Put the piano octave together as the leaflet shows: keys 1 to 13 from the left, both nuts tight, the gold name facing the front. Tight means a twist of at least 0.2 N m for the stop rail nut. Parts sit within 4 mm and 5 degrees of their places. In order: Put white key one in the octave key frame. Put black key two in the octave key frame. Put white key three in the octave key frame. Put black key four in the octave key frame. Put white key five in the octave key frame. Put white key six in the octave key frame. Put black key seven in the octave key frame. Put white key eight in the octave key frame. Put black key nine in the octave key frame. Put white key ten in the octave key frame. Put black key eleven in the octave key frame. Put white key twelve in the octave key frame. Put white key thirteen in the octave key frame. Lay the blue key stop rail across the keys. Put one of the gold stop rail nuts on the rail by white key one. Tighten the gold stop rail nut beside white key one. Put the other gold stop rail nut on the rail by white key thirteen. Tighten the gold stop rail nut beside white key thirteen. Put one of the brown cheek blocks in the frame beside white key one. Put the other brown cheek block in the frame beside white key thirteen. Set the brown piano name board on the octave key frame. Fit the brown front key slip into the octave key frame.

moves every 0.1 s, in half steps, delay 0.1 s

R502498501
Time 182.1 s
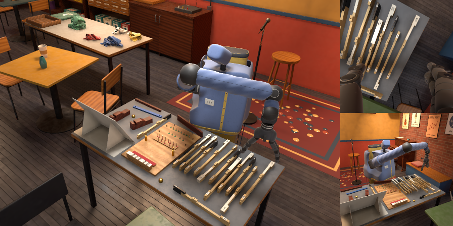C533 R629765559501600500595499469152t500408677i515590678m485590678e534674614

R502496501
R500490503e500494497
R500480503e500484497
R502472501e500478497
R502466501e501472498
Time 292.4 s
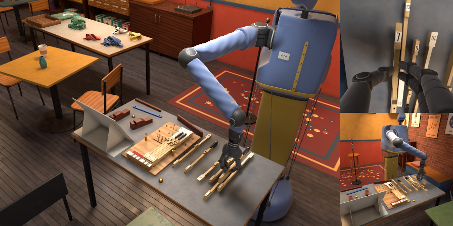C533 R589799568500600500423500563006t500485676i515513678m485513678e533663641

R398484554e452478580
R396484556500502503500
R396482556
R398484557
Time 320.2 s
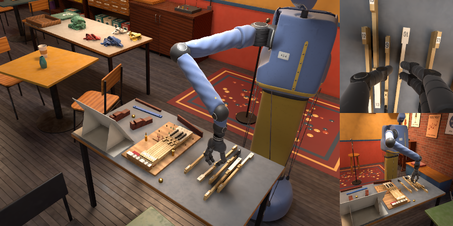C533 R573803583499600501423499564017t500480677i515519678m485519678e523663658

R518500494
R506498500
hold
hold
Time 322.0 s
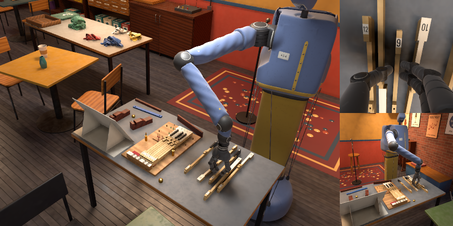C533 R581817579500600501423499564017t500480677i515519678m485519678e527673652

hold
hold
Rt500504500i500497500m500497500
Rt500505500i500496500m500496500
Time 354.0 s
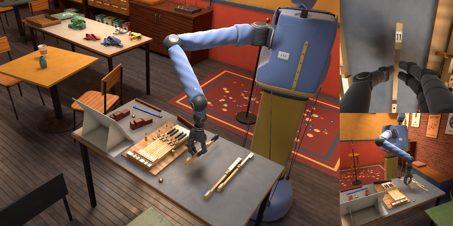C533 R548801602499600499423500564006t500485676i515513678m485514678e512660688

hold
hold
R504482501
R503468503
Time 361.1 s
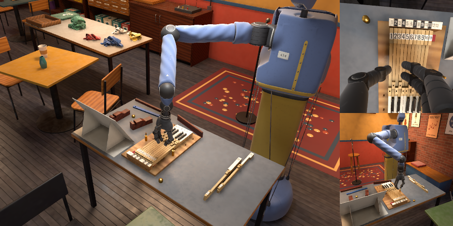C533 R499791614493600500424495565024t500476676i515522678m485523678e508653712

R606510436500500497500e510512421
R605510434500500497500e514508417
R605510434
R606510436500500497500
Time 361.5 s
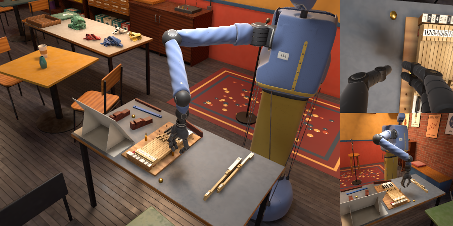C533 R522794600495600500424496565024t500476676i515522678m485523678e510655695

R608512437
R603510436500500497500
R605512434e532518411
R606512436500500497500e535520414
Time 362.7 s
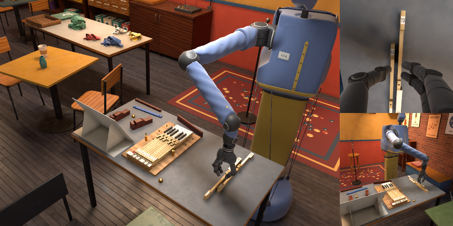C533 R584803560499600501424499565024t500476676i515522678m485523678e534667641

hold
hold
hold
hold
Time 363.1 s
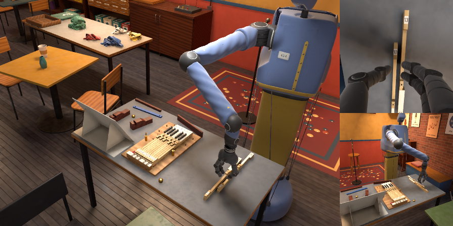C533 R585803559500600500424500565024t500476676i515522678m485523678e535667640

hold
R502498501505498507500
R499502504511498515500
R498510506522500527500
R495516509528500535500
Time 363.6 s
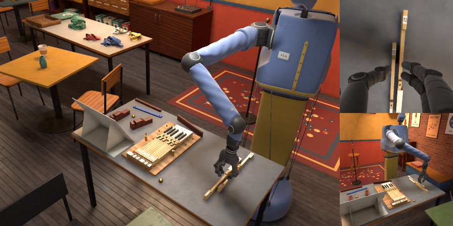C533 R584804560492600506424490564024t500476676i515522678m485523678e538667635

R498518506525498529500e594496401
R498522506519500521500e578490425
R499522504508500512500e549502455
R499522504
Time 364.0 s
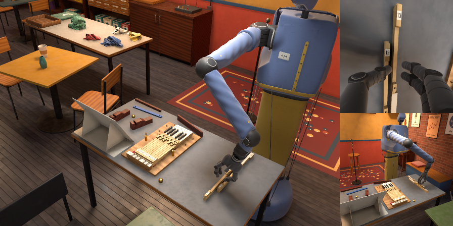C533 R583809561475594522428466560024t500476676i515522678m485523678e555666617

R496512499
R491502489
R487498478
R484498473
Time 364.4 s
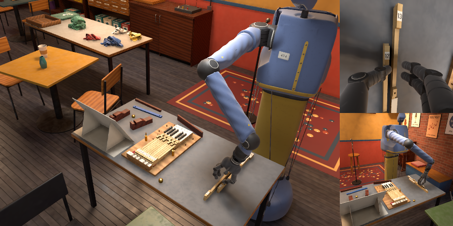C533 R581812560474594522428466560024t500476676i515522678m485523678e558667615

R480498472
R478498470
R478496470
R477496472t500499501
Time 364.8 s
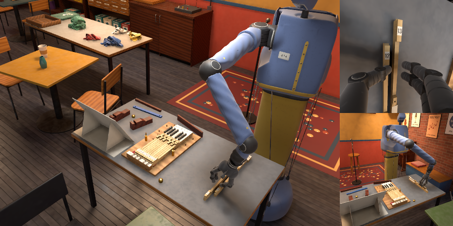C533 R576812553474594522428466560024t500476676i515522678m485523678e560668613

R477496472
R478496470
R478496470
R478496470t500501500
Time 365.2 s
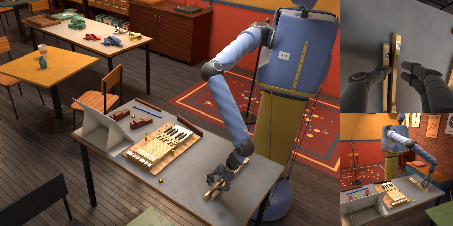C533 R571812547474594522428466560025t500475677i515522678m485523678e562668611

R478496470
R477496472
R477498472
R480498472
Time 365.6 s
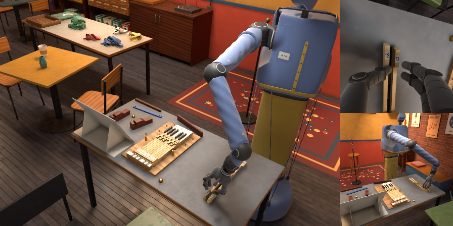C533 R564812540474594522428466560024t500476677i515522678m485523678e566670609

R480496472
R477496472
R478496470
R481498473
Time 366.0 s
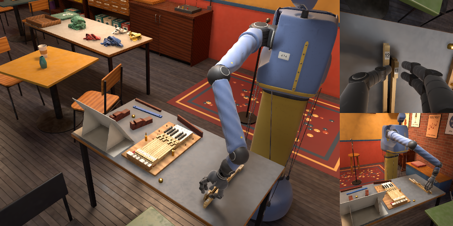C533 R559812533474594522428466560024t500476677i515522678m485523678e570672606

R486498480
R491496486
R495496493
R500494500
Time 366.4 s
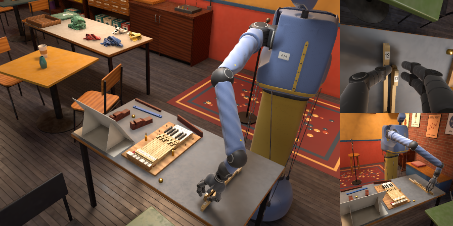C533 R555812528474594522428466560023t500477677i515522678m485523678e575674603

R503482503
R503470503
R503464497495500493500
R501464490489500485500i500499500m500499500
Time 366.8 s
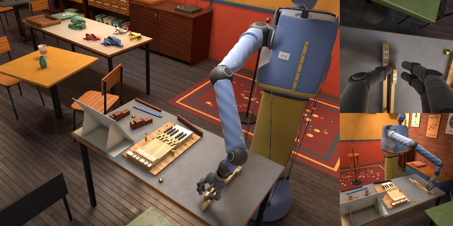C533 R556808528474594521427467560023t500477677i515522678m485523678e574671604

R495474475480500474500
R492486464474500466500
R491492468475500471500
R496494478481500479500
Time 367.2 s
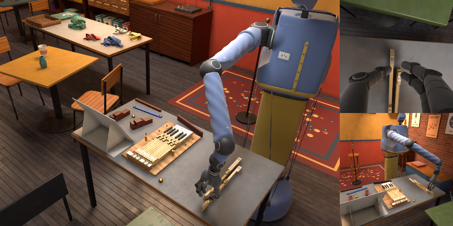C533 R554804522492600506423490563022t500477677i515521678m485522678e560667612

R502496489
hold
hold
hold
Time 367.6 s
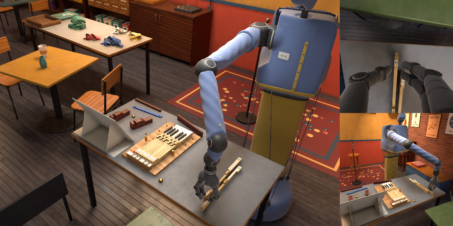C533 R554803519499600501423499564022t500477677i515521678m485522678e555668617

hold
hold
R502498501
hold
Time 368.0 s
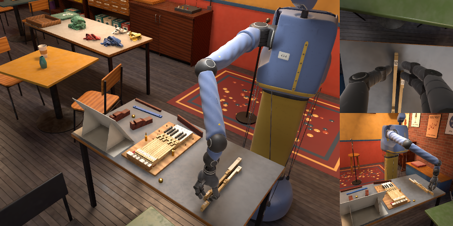C533 R554804519499600500423499564022t500477677i515521678m485522678e555668617

R503498503
hold
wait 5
R503508500498500499500
R504520498
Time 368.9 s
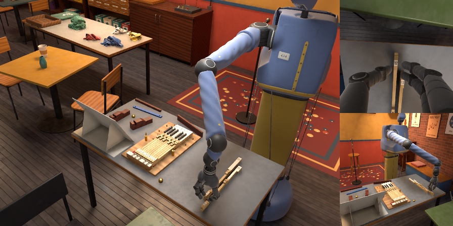C533 R554804519499600500423499564022t500477677i515521678m485522678e555668617

R504534501
R504544501
R504540501
R504524501
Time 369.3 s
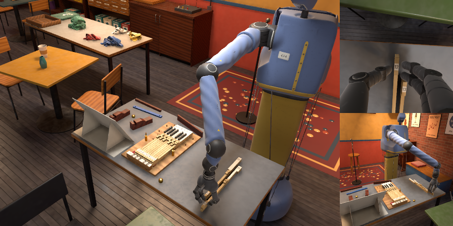C533 R554813519500600500423500564022t500477677i515521678m485522678e557673616

R503510503
hold
hold
hold
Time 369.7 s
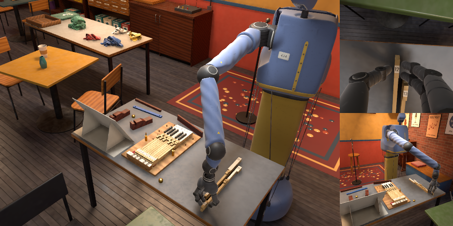C533 R554815519500600500423500564022t500477677i515521678m485522678e558676616

Rt500505500i500496500m500496500
Rt500506500i500495500m500495500
Rt500506500i500495500m500495500
Rt500506500i500495500m500495500
Rt500506500i500495500m500495500
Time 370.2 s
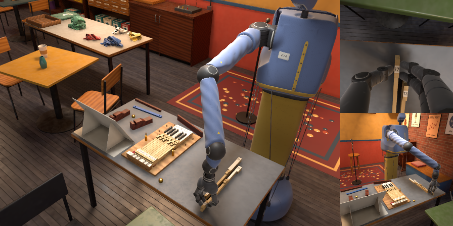C533 R554815519500600500423500564013t500482677i515517678m485517678e558676616

Rt500502499i500499500m500499500
Rt500510495i500493497m500493497
Rt500518491i500486494m500486494
Rt500524488i500481492m500481492
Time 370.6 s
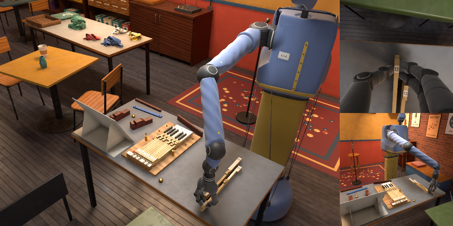C533 R554815519500600500423500564009t500485677i515515679m485516678e558676616

Ri500482492m500482492
Ri500481492m500481492
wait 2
R502482501
R502464501
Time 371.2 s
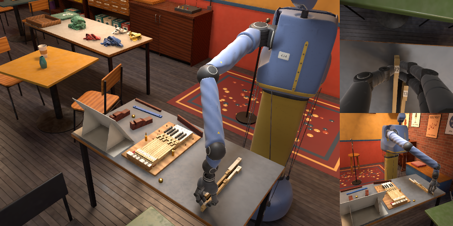C533 R554815519500600500423500564006t500486676i515515678m485515678e558676616

R502440501
R503424503
R503430503
R503456503
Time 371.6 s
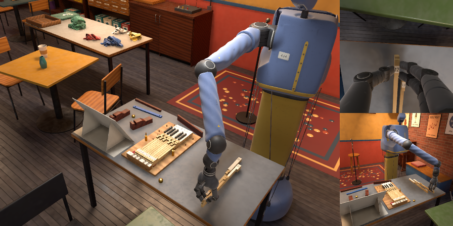C533 R554804519499600499423500564006t500486676i515514678m485515678e554668618

R503480500
R503492500
hold
hold
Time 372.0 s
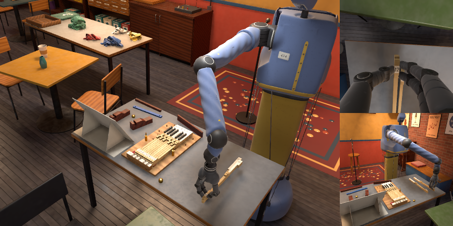C533 R554798519500600499423500564006t500486676i515514678m485515678e553665619

hold
R503496503501500498500
R503488503
R502476504
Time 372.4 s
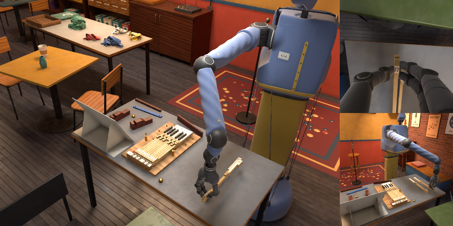C533 R554798519500600500423500564006t500486676i515514678m485515678e553665619

R491470513
R475472529
R454480550502500501500
R436486571e452484549
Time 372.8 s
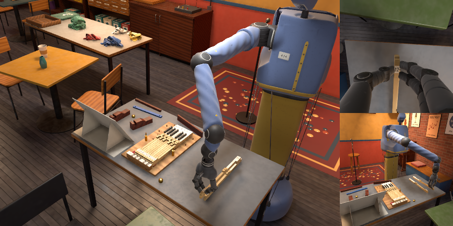C533 R550793523500600500423500564006t500486676i515514678m485515678e549661622

R425488580
R422486583
R421488585503502500500
R419488584
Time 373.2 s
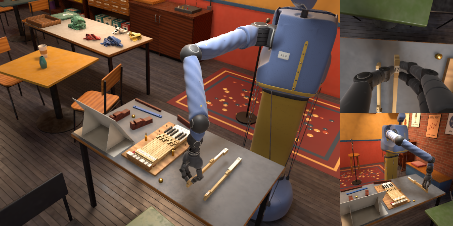C533 R533791541499600500423499564006t500486676i515514678m485515678e536656637

R422488583
R421488585
R420488587502500501500
R420488587
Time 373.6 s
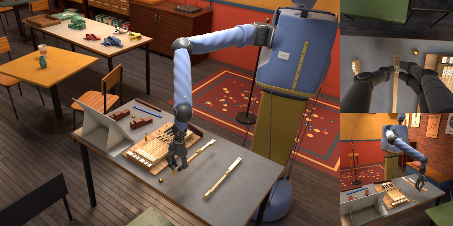C533 R515789560499600500423499564006t500486676i515514678m485515678e525653655

R421486585503500500500
R421486582e476490556
R419488584e477490557
R421488585502502501500
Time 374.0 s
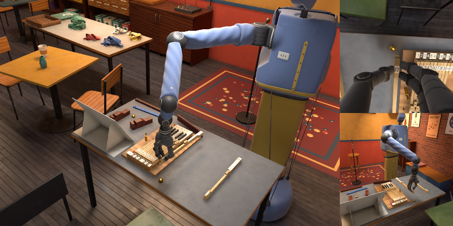C533 R496787579499600501423498564006t500486676i515514678m485515678e517650671

R422486583
R421488585503500503500
R421488585m500480491
R419488584
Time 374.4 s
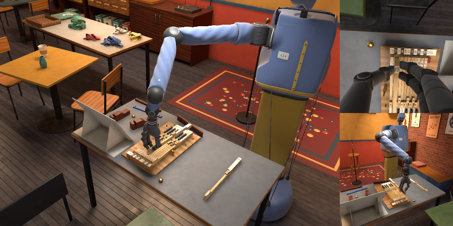C533 R478786598497600502424497565006t500486676i515514678m485515678e512648687

R419488584
R428492577e491500537
R441506565502502501500e494508522
R461530545e500524497
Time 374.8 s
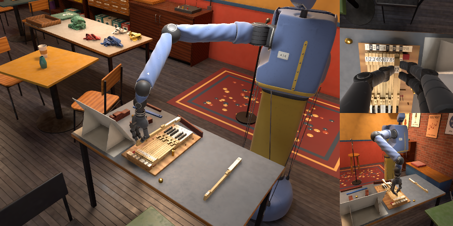C533 R462784614497600502424497565006t500486676i515514678m485515678e510648700

R479542524
R494538510
R502522501
R504506501
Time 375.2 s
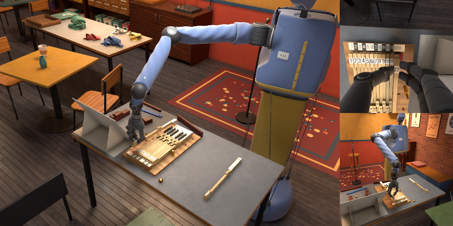C533 R456793620497600502424496565006t500486676i515514678m485515678e510652700

Rt500522490
hold
hold
hold
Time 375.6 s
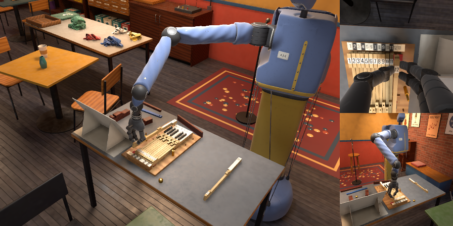C533 R456794620497600502424496565006t500486676i515514678m485515678e509652700

hold
R503494500
hold
R504494501
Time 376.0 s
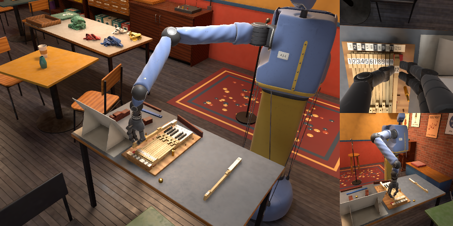C533 R456794620497600502424496565006t500486676i515514678m485515678e510652700

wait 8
R503494503
hold
hold
hold
hold
hold
hold
R505504504500498500500
R505510504
